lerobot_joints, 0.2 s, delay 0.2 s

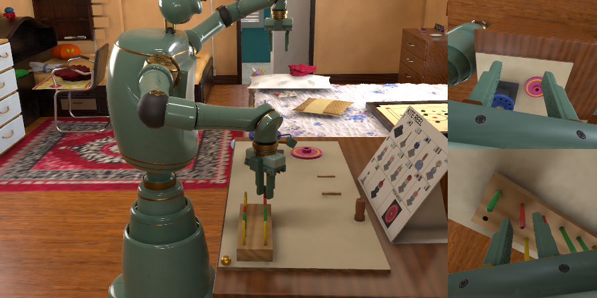R joints 75 86 -78 105 115 -96 4, 398 -484 115, 0 0 -100, 70 -71 0, 27. L joints 132 59 -100 96 160 -135 -8, 462 344 375, 1 0 -100, 99 -11 1, 52. Torso joints 312. Base. Camera 382 -1775 730, -7 93 -35, 100 6 -3
{"right_j1.pos": 75.1, "right_j2.pos": 85.6, "right_j3.pos": -77.9, "right_j4.pos": 104.8, "right_j5.pos": 114.6, "right_j6.pos": -96.0, "right_j7.pos": 3.8, "right_grip.pos": 24, "left_j1.pos": 131.7, "left_j2.pos": 58.6, "left_j3.pos": -100.0, "left_j4.pos": 95.6, "left_j5.pos": 160.0, "left_j6.pos": -135.4, "left_j7.pos": -7.6, "left_grip.pos": 47, "t1.pos": 311.6, "forward.pos": 0.0, "left.pos": 0.0, "turn_left.pos": 0.0}

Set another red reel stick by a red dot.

{"right_j1.pos": 75.2, "right_j2.pos": 85.6, "right_j3.pos": -77.8, "right_j4.pos": 104.8, "right_j5.pos": 114.7, "right_j6.pos": -96.3, "right_j7.pos": 3.9, "right_grip.pos": 0, "left_j1.pos": 131.8, "left_j2.pos": 58.6, "left_j3.pos": -100.0, "left_j4.pos": 95.6, "left_j5.pos": 160.0, "left_j6.pos": -135.4, "left_j7.pos": -7.6, "left_grip.pos": 47, "t1.pos": 311.6, "forward.pos": 0.0, "left.pos": 0.0, "turn_left.pos": 0.0}
